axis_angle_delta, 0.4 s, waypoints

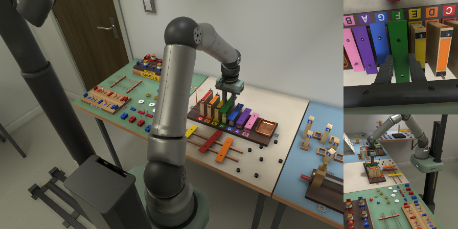R 580 42 111, 0 0 -100, 2 100 0, 27. Base. Camera -235 -284 810, 59 48 -65, 55 -83 -12

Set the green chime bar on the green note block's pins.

position: -0.1 0.0 -0.7; gripper: 2.3
base: 0.0 0.0 0.0
